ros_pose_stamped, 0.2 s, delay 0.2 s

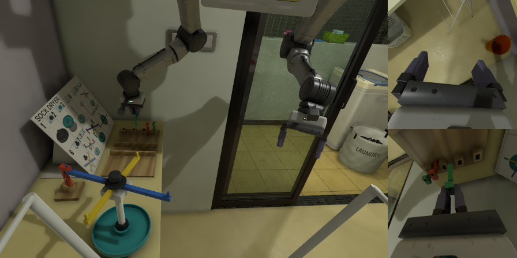R -80 -441 149, -32 -2 -95, 11 -99 -2, 12. L 196 198 274, 48 -12 -87, -42 -90 -11, 94. Base. Camera 777 -31 645, -84 -13 -53, -20 98 8
right_pose: {position: {x: -0.0803, y: -0.4410, z: 0.1487}, orientation: {x: 0.985, y: 0.058, z: -0.163, w: 0.000}}
right_gripper: {position: 0.0123}
left_pose: {position: {x: 0.1958, y: 0.1980, z: 0.2740}, orientation: {x: 0.941, y: -0.221, z: 0.258, w: 0.001}}
left_gripper: {position: 0.0940}
base: {forward: 0.0000, left: 0.0000, turn_left: 0.000}

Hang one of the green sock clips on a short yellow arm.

right_pose: {position: {x: -0.0160, y: -0.4268, z: 0.1869}, orientation: {x: 0.972, y: 0.201, z: -0.125, w: -0.007}}
right_gripper: {position: 0.0063}
left_pose: {position: {x: 0.1958, y: 0.1978, z: 0.2740}, orientation: {x: 0.941, y: -0.221, z: 0.258, w: 0.001}}
base: {forward: 0.0000, left: -0.0001, turn_left: 0.000}
